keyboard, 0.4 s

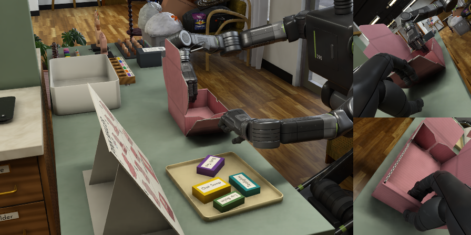R 34 593 1577, -2 100 5, 24 5 -97, 8, tips 15 35 124, 24 58 126, 6 58 125, -10 41 62, -22 39 58. L 151 577 1221, -23 79 57, 30 62 -73, 32, tips 15 -23 124, 24 -70 125, 7 -70 125, -10 -40 66, -21 -39 59. Base. Camera 636, -1 39 92, 100 3 0

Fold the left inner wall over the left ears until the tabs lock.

R> x8 thumb 0 3 -1 index 0 -1 -1 middle 0 -1 0 ring 0 0 -2 little 1 0 -2 L> a22 r16 w13 i5 e3 j2
